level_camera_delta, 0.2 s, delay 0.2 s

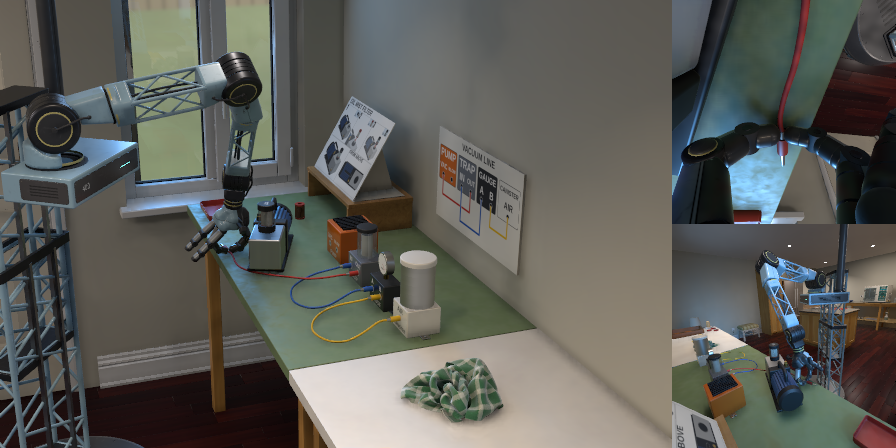R -352 1211 2929, -15 98 16, -89 -6 -45, 3, tips 0 -16 159, 30 123 159, 0 10 161, -30 125 157. Base. Camera 1218, 0 36 93, 100 0 0

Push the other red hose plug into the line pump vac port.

R500488500500500500497t500508495i500489509m500487493r500490508
